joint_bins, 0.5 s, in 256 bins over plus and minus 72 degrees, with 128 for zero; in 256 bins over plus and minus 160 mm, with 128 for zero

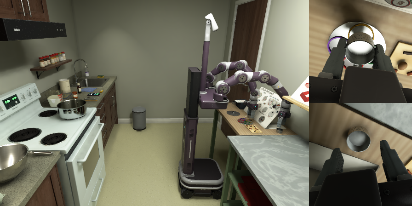R joints 9 53 21 61 0 44 44, 559 -267 76, 0 0 -100, -80 -61 0, 64. L joints -37 43 23 87 0 27 43, 399 -63 66, -1 0 -100, 11 -99 -1, 47. Torso joints 795. Base. Camera -459 -1726 808, -2 94 -35, 100 2 0

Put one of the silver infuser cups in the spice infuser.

128 130 127 126 128 129 130 174 128 128 128 128 128 128 128 111 128 128 128 128
